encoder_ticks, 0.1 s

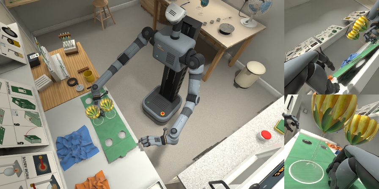R joints 48 24 -20 42 105 -49 -63, 742 -117 12, 17 56 -81, 66 54 52, 0, tips 23 43 81, 23 47 124, 6 44 75, -13 40 67. L joints 17 27 9 78 100 -47 -79, 692 282 60, 63 -42 -65, -47 46 -75, 21, tips 17 -21 123, 26 -72 125, 6 -44 75, -13 -40 66. Torso joints 634. Base. Camera 900 463 1169, -39 -36 -85, -68 73 0
2591,2318,1816,2523,3240,1493,1336,0,23,43,81,23,47,124,6,44,75,-13,40,67,2244,2350,2145,2932,3184,1508,1145,21,17,-21,123,26,-72,125,6,-44,75,-13,-40,66,634,0,0,2048

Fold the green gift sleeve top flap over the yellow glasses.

2592,2317,1816,2519,3240,1492,1333,0,24,44,80,23,47,123,6,43,75,-13,40,67,2282,2309,2215,2819,3280,1409,952,22,17,-20,124,26,-73,125,6,-44,75,-13,-40,67,634,0,0,2048
